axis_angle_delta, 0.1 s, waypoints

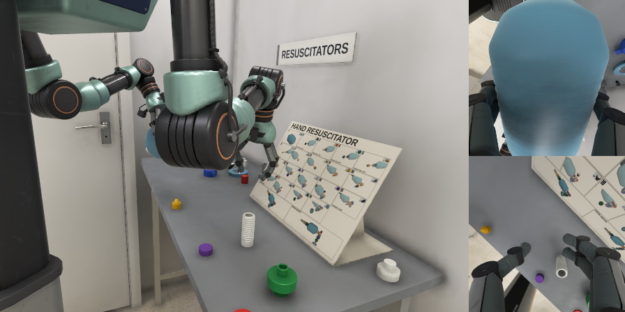R 395 -223 163, 17 14 -98, 10 -99 -12, 48, tips 0 -33 145, 12 32 147, -12 32 147. L 476 95 213, -2 -57 -82, 100 7 -7, 117, tips 0 67 146, 12 -67 147, -12 -67 147. Base. Camera -306 -484 396, 88 40 -25, 42 -91 4

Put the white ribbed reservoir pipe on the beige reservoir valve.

right position: -7.4 -2.2 -3.9; rotation: -0.57 0.63 0.52 11.6; gripper: 4.8; thumb: 0.0 0.0 0.0; index: 0.0 0.0 0.0; middle: 0.0 0.0 0.0
left position: 0.0 -0.1 0.1; rotation: 0.60 0.07 -0.80 0.6; gripper: 10.2; thumb: 0.0 -4.9 0.0; index: 0.0 4.2 0.2; middle: 0.0 4.2 0.2
base: 0.0 0.0 0.0
